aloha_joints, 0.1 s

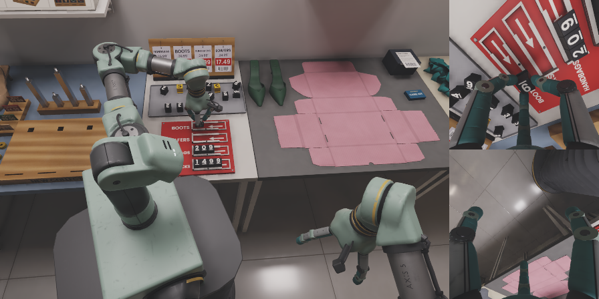R joints 105 41 -76 113 -120 136 116, 412 -184 255, 0 0 -100, 0 100 0, 142, tips 0 -82 147, 71 41 147, -71 41 147. L joints 96 93 -96 131 -126 108 -110, 295 437 74, 2 0 -100, -40 -92 -1, 27, tips 0 22 146, 18 -10 147, -19 -11 146. Torso joints 312. Base. Camera 76 -242 915, 25 50 -83, 92 -39 4
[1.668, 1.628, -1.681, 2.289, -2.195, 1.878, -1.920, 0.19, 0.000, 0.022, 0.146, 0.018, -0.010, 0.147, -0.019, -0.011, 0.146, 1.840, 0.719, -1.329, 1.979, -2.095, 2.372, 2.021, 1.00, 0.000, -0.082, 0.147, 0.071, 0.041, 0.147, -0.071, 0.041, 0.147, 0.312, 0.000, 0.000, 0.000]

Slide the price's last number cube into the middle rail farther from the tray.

[1.636, 1.464, -1.661, 2.350, -2.187, 1.851, -2.310, 0.08, 0.000, 0.015, 0.143, 0.010, -0.006, 0.143, -0.010, -0.007, 0.142, 1.840, 0.719, -1.328, 1.979, -2.095, 2.372, 2.021, 1.00, 0.000, -0.082, 0.147, 0.071, 0.041, 0.147, -0.071, 0.041, 0.147, 0.312, 0.000, 0.000, -0.001]
